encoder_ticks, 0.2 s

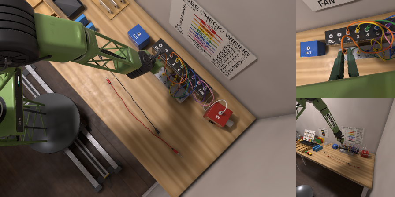R joints -4 41 112 86 18 -117, 895 133 164, 40 33 -85, 64 -77 0, 11. Torso joints 740. Camera 826 -223 1188, -1 17 -99, 99 -14 -3
2002,2509,3318,3023,2250,714,11,740

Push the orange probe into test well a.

1994,2505,3349,3223,2256,540,0,740
